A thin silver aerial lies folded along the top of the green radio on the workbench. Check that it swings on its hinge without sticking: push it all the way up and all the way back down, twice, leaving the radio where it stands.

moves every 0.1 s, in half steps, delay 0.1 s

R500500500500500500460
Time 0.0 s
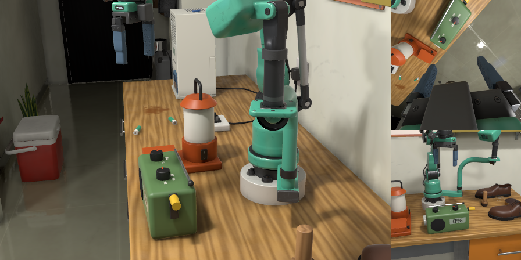C520 R470543472499600500452500412076

R504508498499504502460
R510518492496510502460
R524538482494522506500
R535562473490534508500
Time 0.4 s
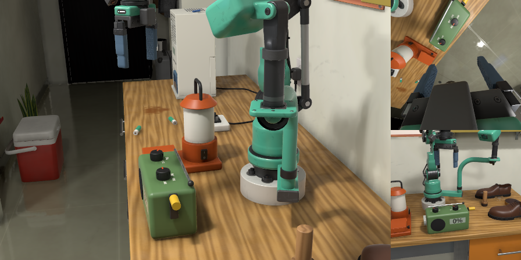C520 R471546471498600499448498415068

R547586464486546507469
R556600458483554508500
R562608452480558508500
R562608452476560508500
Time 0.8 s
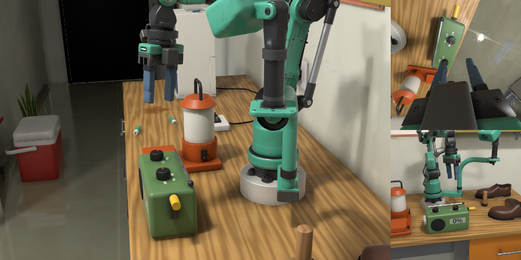C520 R482564463490599491423486438036

R560604456475558505500
R553592463477552502500
R540570471483540501500
R525546480488526500500
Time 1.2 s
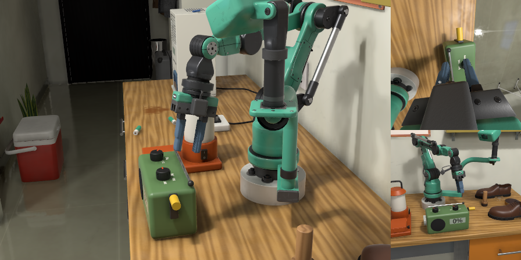C520 R493585455480596480406475475026

R514524490493514500500
R505508496
hold
hold
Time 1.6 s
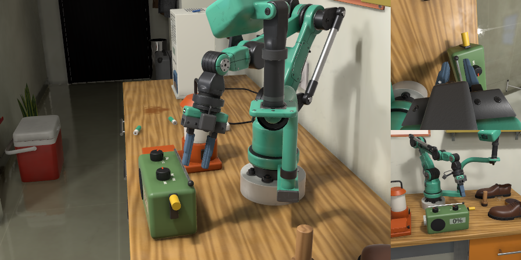C520 R496590453478595478405474484026

R498508499505500496500
R497518498509498489500
R492532497517496482500
R491542496520496477500
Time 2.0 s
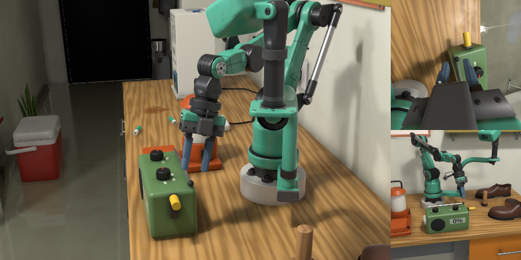C520 R496592452483597482404480482026

R491538496519498479500
R494526498513498487500
R497514501507500493500
hold
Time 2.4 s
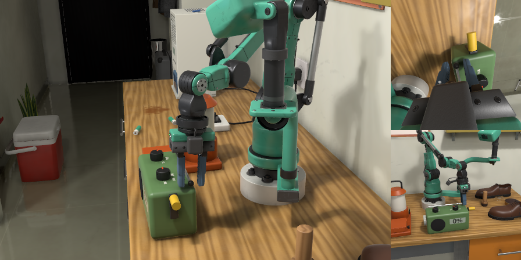C520 R494599452495600493402494479026

hold
hold
R500500500500500500495
hold
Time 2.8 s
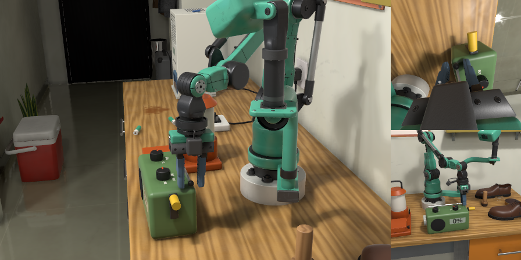C520 R494599452496600494402495480026

hold
R500500500500500500495
hold
R500500500500500500495
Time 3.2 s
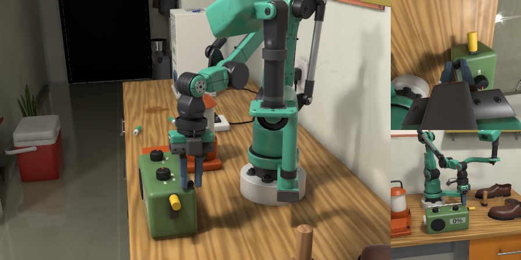C520 R494599452496600494402495479016

hold
R500500500500500500497
hold
R500500500500500500497
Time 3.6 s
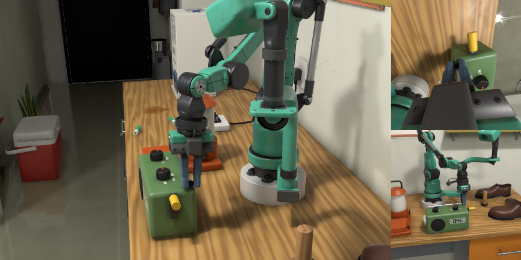C520 R494599452496600494402495479011

hold
hold
R499494502
R499488502
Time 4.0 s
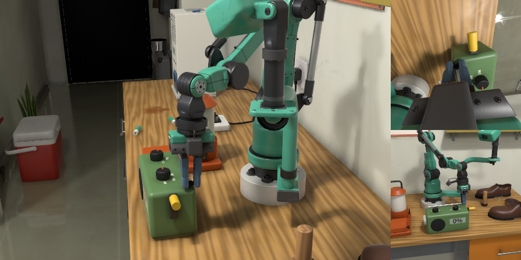C520 R494599452496600494402495479011

R499488502
hold
hold
R500494500
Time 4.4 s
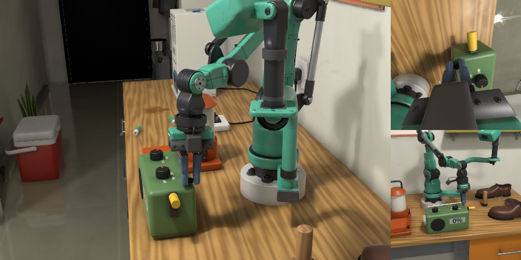C520 R494598452496600494402495480011

hold
hold
R501504498
R501512498
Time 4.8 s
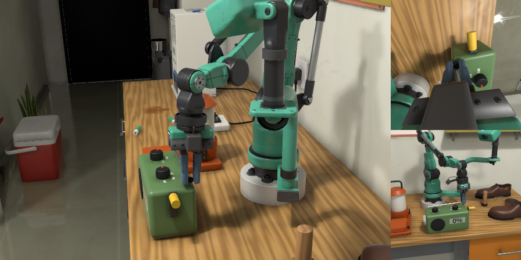C520 R494598452496600494402495480011

hold
R500504500
hold
hold
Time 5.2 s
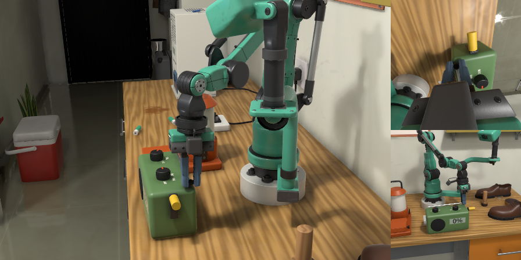C520 R494599452496600494402495479011

R500496500
hold
hold
R500498500
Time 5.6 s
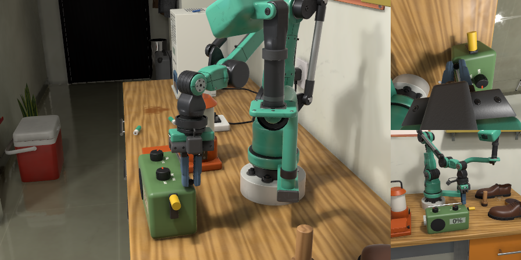C520 R494599452496600494402495479011

R500502500500500500515
hold
hold
hold
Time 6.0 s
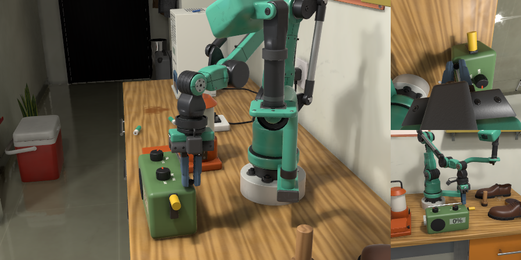C520 R494599452496600494402495479019

hold
hold
R500500500500500500493
hold
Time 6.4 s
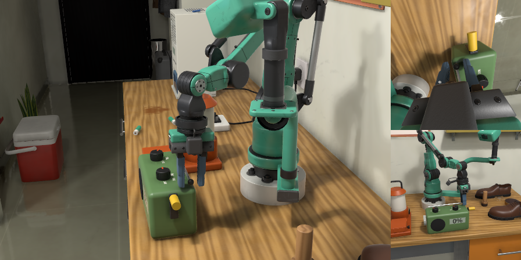C520 R494599452496600494402495479026

hold
hold
R500500500500500500493
hold
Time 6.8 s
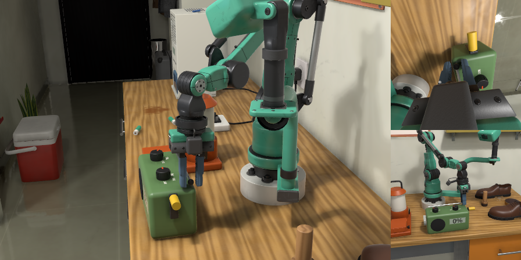C520 R494599452496600494402495479012

R500500500500500500496
hold
hold
hold
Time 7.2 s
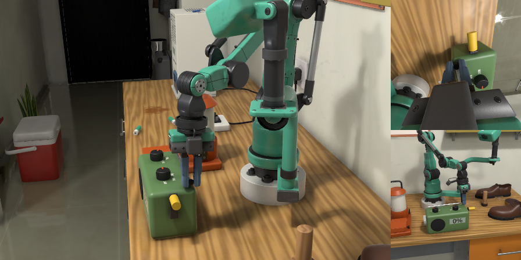C520 R494599452496600494402495479011

R498490499499500502496
R498478499498500503504
R498456503496500507500
R497440508493500510500
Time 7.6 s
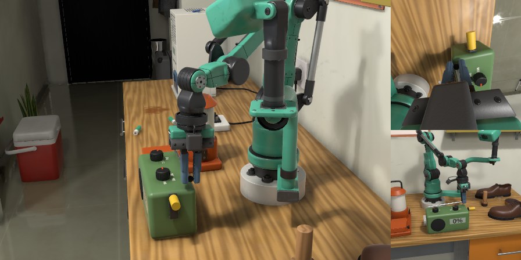C520 R494596452495600493402494480011

R496448509495500508500
R497458508497500508500
R498474506
R501488503
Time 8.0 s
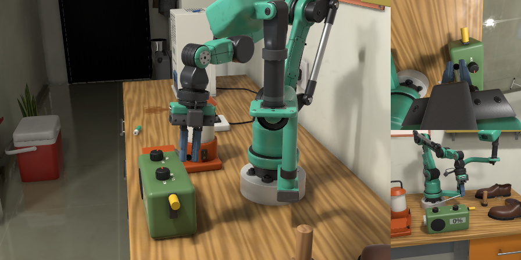C520 R493586454490599489403488480011

hold
hold
hold
hold
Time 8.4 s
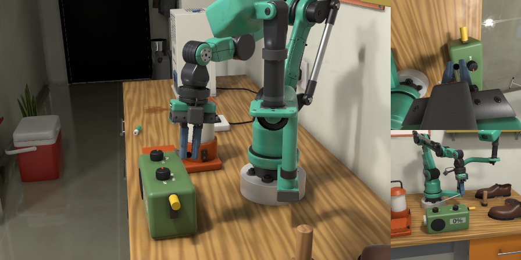C520 R493586454489599489403487480011

R499490502
R498478506498502503500
R497464515496502507500
R496452521495502508500
